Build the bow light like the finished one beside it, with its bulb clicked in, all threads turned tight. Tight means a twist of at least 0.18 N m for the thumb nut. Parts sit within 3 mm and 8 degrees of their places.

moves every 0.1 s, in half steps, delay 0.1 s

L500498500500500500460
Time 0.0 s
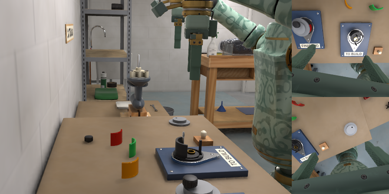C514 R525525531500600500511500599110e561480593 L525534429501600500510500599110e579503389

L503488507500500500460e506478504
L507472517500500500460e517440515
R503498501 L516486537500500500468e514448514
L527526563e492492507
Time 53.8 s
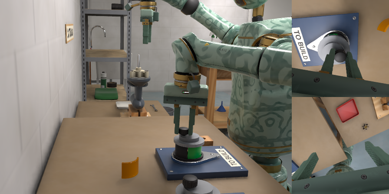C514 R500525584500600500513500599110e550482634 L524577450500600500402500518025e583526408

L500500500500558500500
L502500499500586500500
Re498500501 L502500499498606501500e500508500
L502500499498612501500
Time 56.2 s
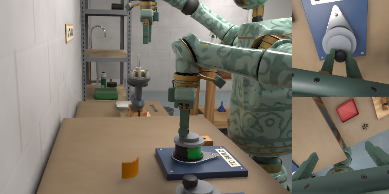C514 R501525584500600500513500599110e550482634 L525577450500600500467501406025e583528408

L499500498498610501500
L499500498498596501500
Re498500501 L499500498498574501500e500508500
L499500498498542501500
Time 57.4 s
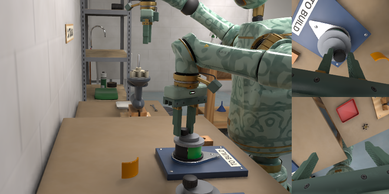C514 R500525584500600500513500599110e550482634 L524577450500600500421500439033e583528408

L501500502500386500500
L500500500501386502500
L502498499501386502500
L502498499502386499500
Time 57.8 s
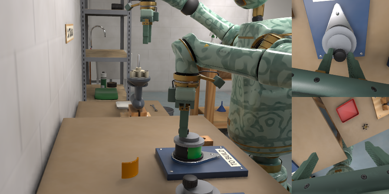C514 R500525584500600500513500599110e550482634 L524577450500600500494500400033e583527408

L500500500502384499500
L500500500500384500500
Re498500501 L501500502500384500500e500506500
L501498502500386500500
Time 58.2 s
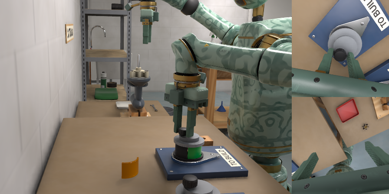C514 R500525584500600500513500599110e550482634 L524577450500600500573500432033e583527408

L500498500501386502500
L502500499500384500500
L502498499502384499500
L500500500502386499500
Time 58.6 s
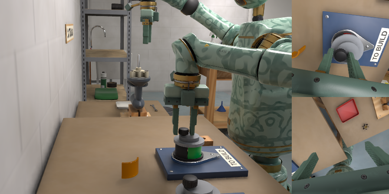C514 R500525584500600500513500599110e550482634 L524577450500600500599500512033e583527408

L500500500500386500500
L501498502500384500500
L503498501501386502500
L502500499501386502500
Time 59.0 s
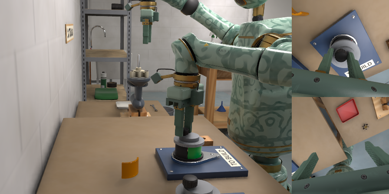C514 R500525584500600500513500599110e550482634 L524577450500600500555500584033e583527408

L500500500502384499500
L500498500502386499500e499504503
Re504494499 L500498500500386500500
L501500502501384502500
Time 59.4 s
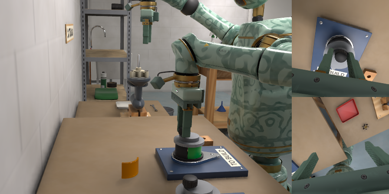C514 R500525584500600500513500599110e550483634 L524577450500600500471500596033e583527408

L503500501503386501500
L502500499502388499500e503504501
L500498500500404500500
L500498500500426500483
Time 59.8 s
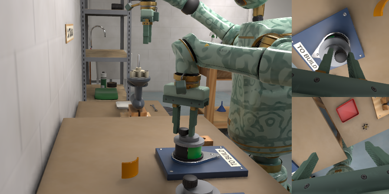C514 R500525584500600500513500599110e551482634 L524577450500600500409500542033e583526408

L503498501500458500500
hold
hold
L500500500500506500500
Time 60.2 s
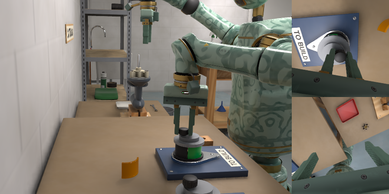C514 R500525584500600500513500599110e551482634 L524577450500600500401500517025e583526408

L500500500500530500500
L500500500500558500500
L502500499500586500500
L502500499500604500500
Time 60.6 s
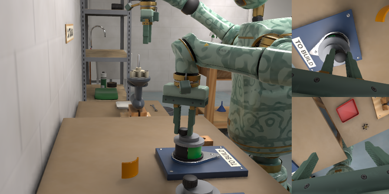C514 R500525584500600500513500599110e551482634 L524577450500600500411500546025e583526408

L502500499500612500500
Re498500501 L502500499498616501500e500508500
L502500499498616501500
L502500499498616501500
